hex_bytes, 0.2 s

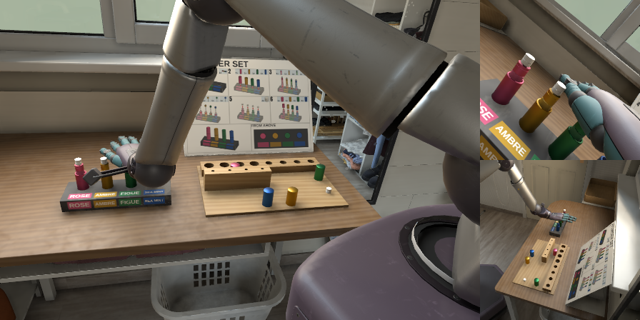R -249 438 693, -23 88 41, -44 -47 77, 28, tips 55 104 75, 26 140 101, 4 153 102, -18 145 97, -40 123 85. Camera 479, 3 47 88, 100 -7 0

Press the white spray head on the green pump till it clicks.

7FF7DD83C800800800B57800800800800800800800800800800800800800800800
